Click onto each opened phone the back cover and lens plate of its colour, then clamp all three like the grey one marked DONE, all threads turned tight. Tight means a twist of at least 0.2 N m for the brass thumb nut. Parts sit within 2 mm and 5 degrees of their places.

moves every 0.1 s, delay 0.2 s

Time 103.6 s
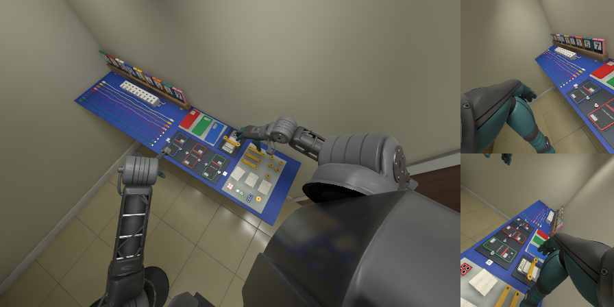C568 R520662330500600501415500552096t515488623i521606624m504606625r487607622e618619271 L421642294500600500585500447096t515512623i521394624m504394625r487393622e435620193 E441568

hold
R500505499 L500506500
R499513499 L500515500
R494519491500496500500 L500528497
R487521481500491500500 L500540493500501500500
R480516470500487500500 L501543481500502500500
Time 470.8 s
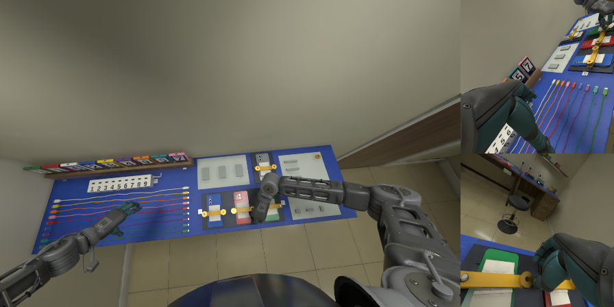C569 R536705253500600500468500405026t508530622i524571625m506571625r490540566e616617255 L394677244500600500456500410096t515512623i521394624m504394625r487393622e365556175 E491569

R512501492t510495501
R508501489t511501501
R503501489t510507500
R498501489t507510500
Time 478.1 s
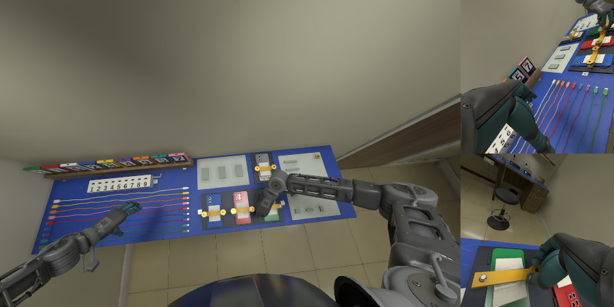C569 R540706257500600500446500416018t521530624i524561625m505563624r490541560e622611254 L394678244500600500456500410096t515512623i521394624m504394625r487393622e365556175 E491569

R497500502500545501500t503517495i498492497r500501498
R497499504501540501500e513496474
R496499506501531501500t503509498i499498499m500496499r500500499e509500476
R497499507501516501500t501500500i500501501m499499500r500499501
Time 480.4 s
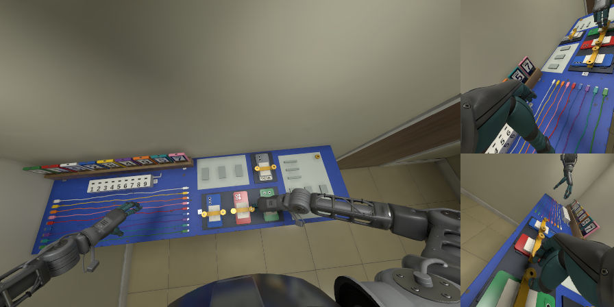C569 R540700257500600500400500498031t514524624i524569625m506571625r490540564e635603237 L394678244500600500456500410096t515512623i521394624m504394625r487393622e365556175 E491569

Re500504494
Re500507487
Re500509482
Re499510481
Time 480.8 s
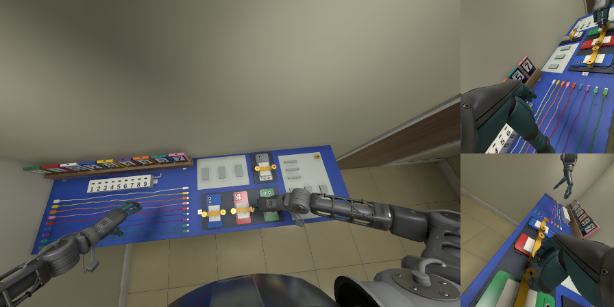C569 R540700257500600500400500498031t515524624i524570625m507570625r490540565e635603237 L394678244500600500456500410096t515512623i521394624m504394625r487393622e365556175 E491569

Re498511481
Re498511480
Re496512478
R499500500e495513476
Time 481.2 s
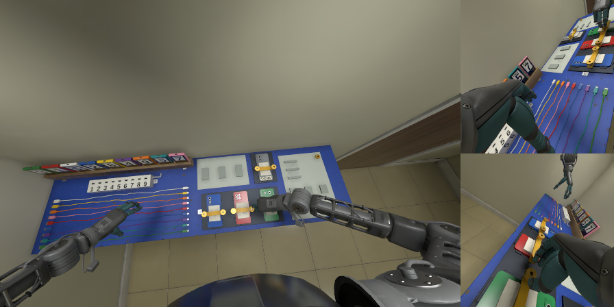C569 R540700257500600500400500498031t515524624i524570625m507570625r490540566e635607229 L394678244500600500456500410096t515512623i521394624m504394625r487393622e365556175 E491569

Re493513475
Re492514474
Re490515472
Re487516470
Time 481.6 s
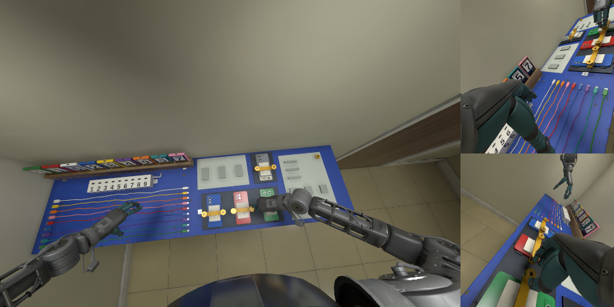C569 R540700257500600500400500498031t515524624i524570625m507570625r490540566e633613219 L394678244501600500456500410096t515512623i521394624m504394625r487393622e365556175 E491569

Re484516470
R500500500e488511479
hold
R500499501500500500500
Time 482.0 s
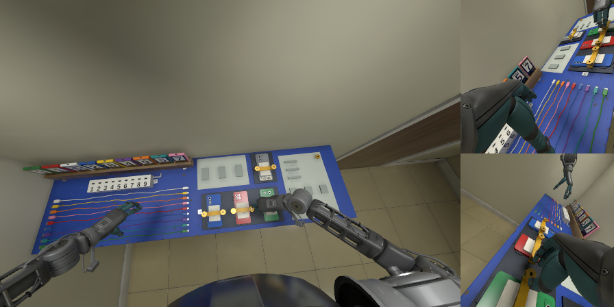C569 R540700257500600500400500498031t515524624i524570625m507570625r490540566e627619207 L394678244500600500456500410096t515512623i521394624m504394625r487393622e365556175 E491569

hold
hold
R503493502500501500500
R508487506500503500500t500496500i500504500m500504500
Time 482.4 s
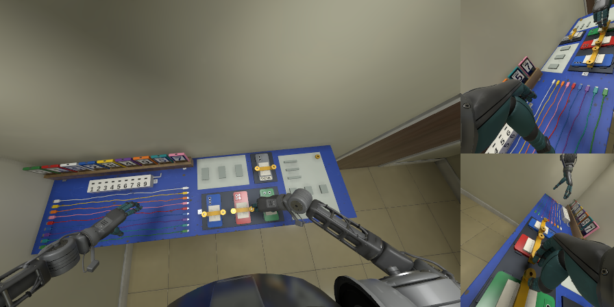C569 R540700257500600500400500498031t515524624i524570625m507570625r490540566e626620205 L394678244500600500456500410096t515512623i521394624m504394625r487393622e365556175 E491569

R517486514500505500500
R525490521500508500500t500497500
R534495527500510500500
R539499531500512500500e511484502
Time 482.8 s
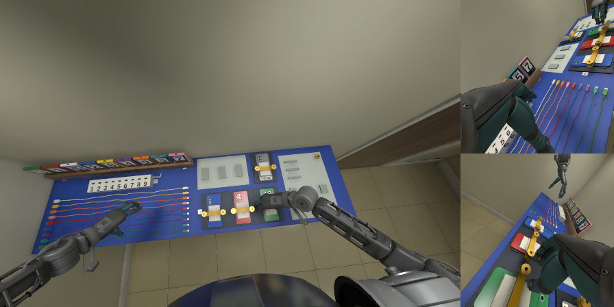C569 R545695261500600500400500503038t515520624i524573625m507573625r490540566e629617206 L394678244501600500456500410096t515512623i521394624m504394625r487393622e365556175 E491569

R541500534500513500500e509487502
R541500534500513500500e507490502
R542500534500512499500
R542500533500512499500
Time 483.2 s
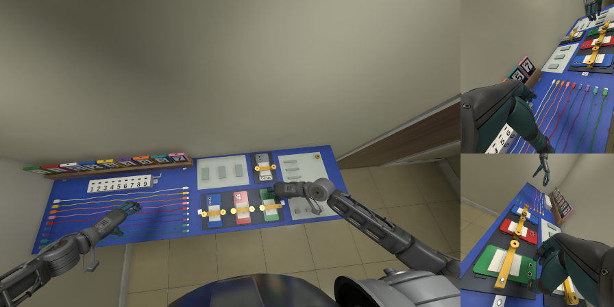C569 R561695274500600500402500521039t515520624i524574625m507574625r490540566e634610207 L394678244500600500456500410096t515512623i521394624m504394625r487393622e365556175 E491569

R542501533500513500500
R542501533500513500500
R541500534500513500500
R541500534501513499500
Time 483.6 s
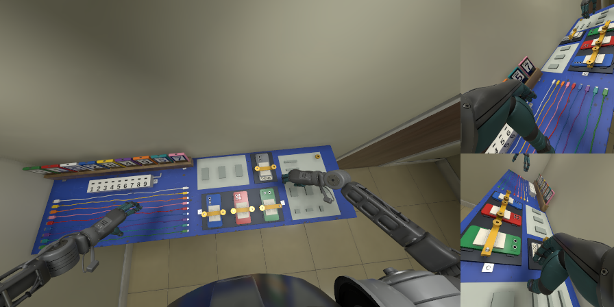C569 R579695288500600500408500538039t515520624i524574625m507574625r490540566e636607209 L394677244501600500456500410096t515512623i521394624m504394625r487393622e365556175 E491569

R541500534501513499500
R541500533500512500500
R541500534500512500500
R541501534500513499500
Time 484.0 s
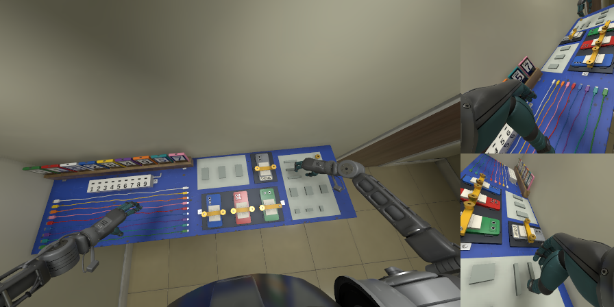C569 R596694302500600500416500555039t515520624i524574625m507574625r490540566e635609212 L394677244500600500456500410096t515512623i521394624m504394625r487393622e365556175 E491569

R541501533500513499500
R541500533500513499500
R539501533500512500500
R537505531501511500500
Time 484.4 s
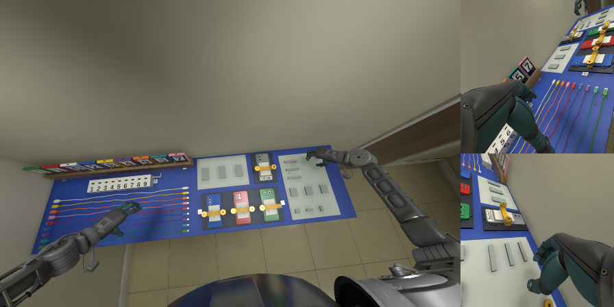C569 R614694316500600500428500569039t515520624i524574625m507574625r490540566e633612218 L394677244500600500456500410096t515512623i521394624m504394625r487393622e365556175 E491569

R529516524501509499500
R521526516500507499500
R510527509
R504520505
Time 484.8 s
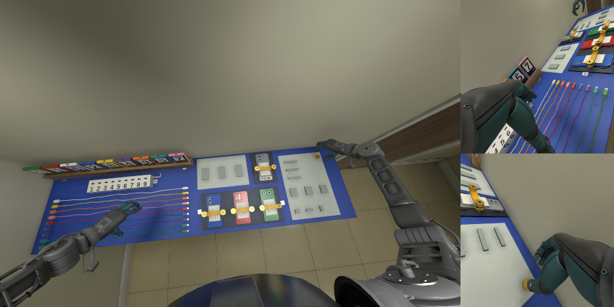C569 R628699328500600500439500579039t515520624i524574625m507574625r490540566e629617228 L394677244500600500456500410096t515512623i521394624m504394625r487393622e365556175 E491569

R501511501
hold
hold
hold
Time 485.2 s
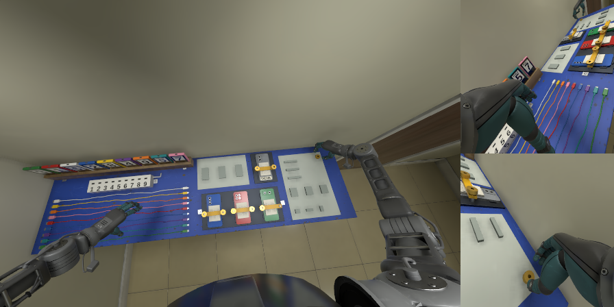C569 R630706330500600500441500580039t515520624i524574625m507574625r490540566e623621234 L394677244500600500456500410096t515512623i521394624m504394625r487393622e365556175 E491569

R501503499502501500500
R502507498504502500500
R501512497504502500500
R501515499503501500500
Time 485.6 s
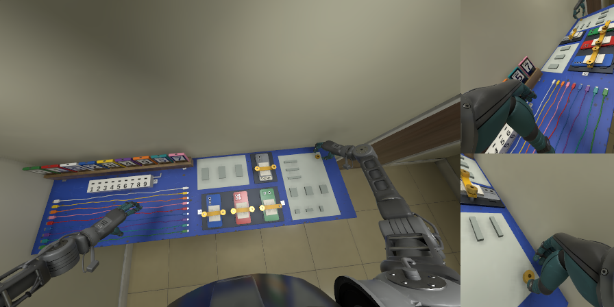C569 R630707329500600502441498581039t515520624i524574625m507574625r490540566e623621234 L394677244501600500456500410096t515512623i521394624m504394625r487393622e365556175 E491569

R500514501502500500500
R500510501
R500505500
R500502500
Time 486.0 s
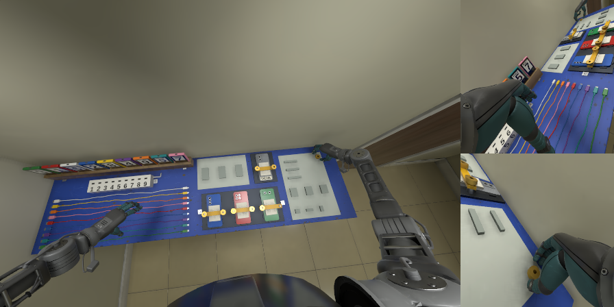C569 R630712329500600506442495581039t515520624i524574625m507574625r490540566e620624234 L394677244500600500456500410096t515512623i521394624m504394625r487393622e365556175 E491569

hold
Rt500505500i500497500m500495500
hold
Ri500496500
Rt500504500i500497500m500495500
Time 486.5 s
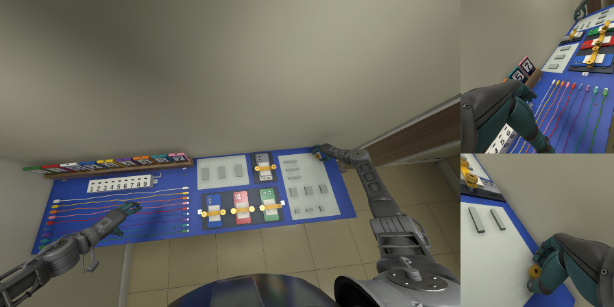C569 R630713329500600506442495582038t515520624i524573625m507573625r490540566e619625235 L394677244500600500456500410096t515512623i521394624m504394625r487393622e365556175 E491569

Rt500504500i500497500m500495500
Rt500504500i500497500m500495500
Rt500505500i500497501m500495500
Rt500505500i500497501m500495500
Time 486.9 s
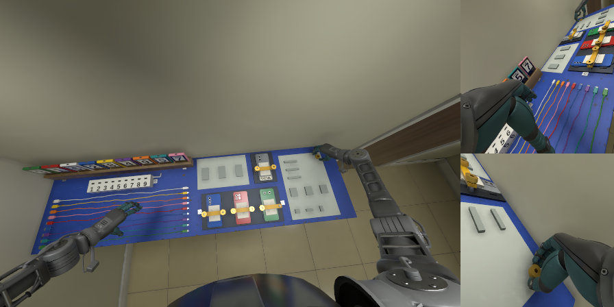C569 R630713329500600506442495582029t515524624i524569625m507566625r490540566e619625235 L394677244501600500456500410096t515512623i521394624m504394625r487393622e365556175 E491569

Rt500503500i500496500m500498500
Rt500501500i500494500m500501500
Ri500494500
Ri500495500
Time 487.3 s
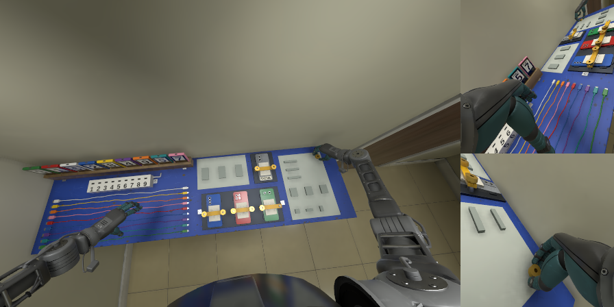C569 R630713329500600506442495582024t515525625i524565626m507562626r490540566e620625235 L394677244501600500456500410096t515512623i521394624m504394625r487393622e365556175 E491569

Rt500508498i499499499m499496499
Rt501514497i499497498m499494498r500500498
Rt501518496i499495498m499493498r500500497
Rt501516496i499494498
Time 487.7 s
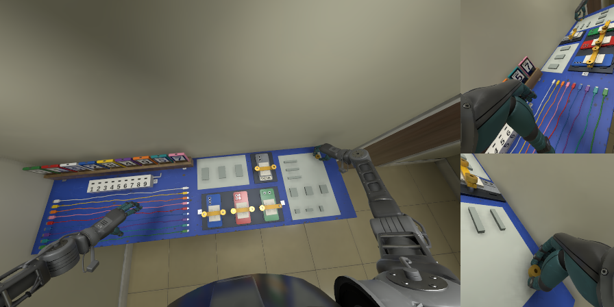C569 R630713329500600506442495582023t515525625i524561626m507563625r490540566e620625235 L394677244500600500456500410096t515512623i521394624m504394625r487393622e365556175 E491569

Ri499493498r500500497
Rm500493497r500500497
hold
R500499500r500501497
